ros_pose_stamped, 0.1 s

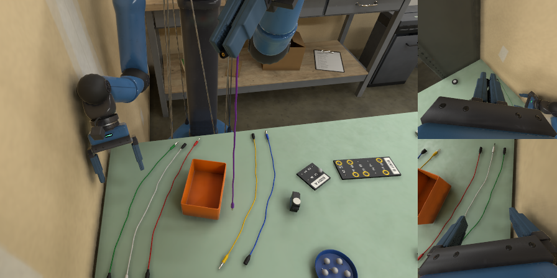R 608 -195 84, 49 20 -85, 38 -92 0, 94. L 728 65 517, 68 -47 -56, -60 -79 -6, 9. Camera 1038 45 682, -67 -1 -74, 0 100 -1
right_pose: {position: {x: 0.6085, y: -0.1953, z: 0.0842}, orientation: {x: -0.943, y: -0.188, z: -0.270, w: 0.054}}
right_gripper: {position: 0.0940}
left_pose: {position: {x: 0.7281, y: 0.0653, z: 0.5174}, orientation: {x: 0.831, y: -0.296, z: 0.455, w: 0.123}}
left_gripper: {position: 0.0088}

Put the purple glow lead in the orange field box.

right_pose: {position: {x: 0.6090, y: -0.1952, z: 0.0838}, orientation: {x: -0.943, y: -0.188, z: -0.270, w: 0.054}}
left_pose: {position: {x: 0.7164, y: 0.0492, z: 0.5280}, orientation: {x: 0.831, y: -0.296, z: 0.454, w: 0.124}}
left_gripper: {position: 0.0001}
